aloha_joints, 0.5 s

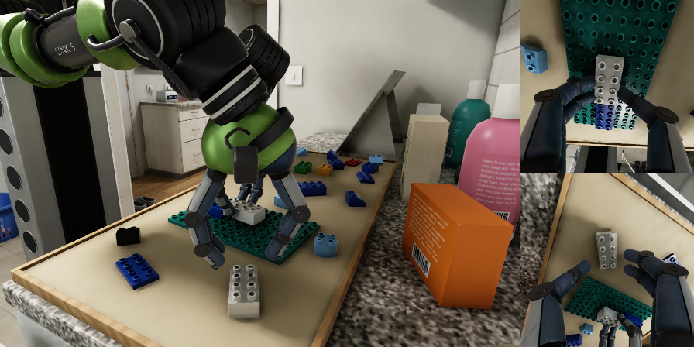R joints 5 20 76 24 -67 138, 639 -228 75, -4 -2 -100, -83 -56 4, 43, tips 0 -31 145, 12 30 146, -12 30 146. L joints -28 22 69 34 -78 109, 533 -80 50, -1 6 -100, -10 -99 -6, 26, tips 0 21 145, 12 -22 146, -12 -22 146. Torso joints 803. Base. Camera 793 -477 251, -46 84 -30, 88 48 0
[-0.489, 0.387, 1.197, 0.600, -1.363, 1.901, 0.20, 0.000, 0.021, 0.145, 0.012, -0.022, 0.146, -0.012, -0.022, 0.146, 0.080, 0.344, 1.331, 0.426, -1.165, 2.401, 0.34, 0.000, -0.031, 0.145, 0.012, 0.030, 0.146, -0.012, 0.030, 0.146, 0.803, 0.000, 0.000, 0.000]

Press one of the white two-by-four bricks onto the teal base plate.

[-0.496, 0.370, 1.210, 0.595, -1.337, 1.902, 0.08, 0.000, -0.001, 0.135, 0.012, -0.003, 0.140, -0.012, -0.004, 0.140, 0.080, 0.344, 1.331, 0.426, -1.165, 2.401, 0.34, 0.000, -0.031, 0.145, 0.012, 0.029, 0.146, -0.012, 0.029, 0.146, 0.803, 0.000, 0.000, 0.000]
